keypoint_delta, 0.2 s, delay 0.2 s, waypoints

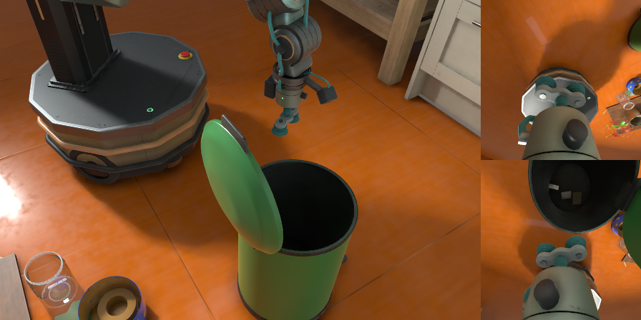R 93 543 632, 0 100 0, -56 0 -83, 40. L 26 444 1126, 0 100 0, -25 0 -97, 40. Camera 1010, 0 72 70, 100 0 0

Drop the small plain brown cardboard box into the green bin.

done
